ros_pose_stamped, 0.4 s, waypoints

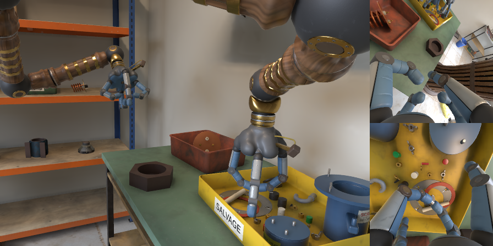R 594 -293 62, -1 0 -100, -61 79 1, 4, tips 0 -11 162, 115 0 177, 0 13 162, -117 0 177. L 499 290 219, -11 -75 -65, -10 -64 76, 14, tips 0 0 178, 34 0 132, 0 -34 132, -34 0 132. Base. Camera 16 -762 401, 57 79 -22, 82 -58 4
right_pose: {position: {x: 0.5938, y: -0.2927, z: 0.0623}, orientation: {x: 0.323, y: -0.946, z: -0.003, w: 0.005}}
right_gripper: {position: 0.0043}
right_thumb: {thumb_x: 0.0000, thumb_y: -0.0111, thumb_z: 0.1619}
right_index: {index_x: 0.1150, index_y: 0.0001, index_z: 0.1774}
right_middle: {middle_x: -0.0002, middle_y: 0.0128, middle_z: 0.1622}
right_ring: {ring_x: -0.1166, ring_y: 0.0001, ring_z: 0.1768}
left_pose: {position: {x: 0.4987, y: 0.2897, z: 0.2192}, orientation: {x: 0.905, y: -0.066, z: -0.028, w: 0.419}}
left_gripper: {position: 0.0145}
left_thumb: {thumb_x: 0.0000, thumb_y: 0.0000, thumb_z: 0.1785}
left_index: {index_x: 0.0341, index_y: -0.0002, index_z: 0.1323}
left_middle: {middle_x: 0.0000, middle_y: -0.0341, middle_z: 0.1318}
left_ring: {ring_x: -0.0340, ring_y: -0.0001, ring_z: 0.1323}
base: {forward: 0.0000, left: 0.0000, turn_left: 0.000}

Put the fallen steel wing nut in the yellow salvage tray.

right_pose: {position: {x: 0.5962, y: -0.2945, z: 0.0175}, orientation: {x: 0.327, y: -0.945, z: 0.002, w: -0.002}}
right_gripper: {position: 0.0000}
right_thumb: {thumb_x: 0.0000, thumb_y: -0.0073, thumb_z: 0.1591}
right_index: {index_x: 0.1150, index_y: 0.0001, index_z: 0.1775}
right_middle: {middle_x: -0.0002, middle_y: 0.0058, middle_z: 0.1573}
right_ring: {ring_x: -0.1165, ring_y: 0.0001, ring_z: 0.1768}
left_pose: {position: {x: 0.4987, y: 0.2899, z: 0.2192}, orientation: {x: 0.905, y: -0.066, z: -0.028, w: 0.420}}
left_gripper: {position: 0.0140}
left_thumb: {thumb_x: 0.0000, thumb_y: -0.0008, thumb_z: 0.1784}
left_index: {index_x: 0.0342, index_y: -0.0002, index_z: 0.1323}
left_middle: {middle_x: 0.0001, middle_y: -0.0340, middle_z: 0.1316}
left_ring: {ring_x: -0.0339, ring_y: -0.0003, ring_z: 0.1326}
